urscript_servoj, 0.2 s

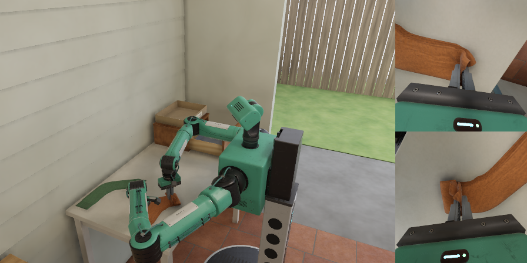R joints 92 1 -96 102 -90 84 -44, 425 126 43, 0 0 -100, 58 82 0, 5. L joints 75 70 -82 123 85 -83 59, 469 320 16, 1 -9 -100, -10 99 -9, 6. Torso joints 521. Base. Camera -262 1246 1067, 38 -81 -44, -90 -43 1
servoj([1.6052, 0.0260, -1.6746, 1.7879, -1.5640, 1.4638, -0.7655]) # right
rq_move(244) # right
servoj([1.3147, 1.2172, -1.4373, 2.1408, 1.4771, -1.4491, 1.0214]) # left
rq_move(242) # left
set_torso([0.521])
set_base([0.000, 0.000, 0.0000])

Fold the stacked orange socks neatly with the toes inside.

servoj([1.6015, 0.0115, -1.6760, 1.7598, -1.5636, 1.4638, -0.7793]) # right
rq_move(181) # right
servoj([1.3134, 1.2169, -1.4381, 2.1401, 1.4761, -1.4477, 1.0208]) # left
rq_move(255) # left
set_base([0.000, 0.000, 0.0001])
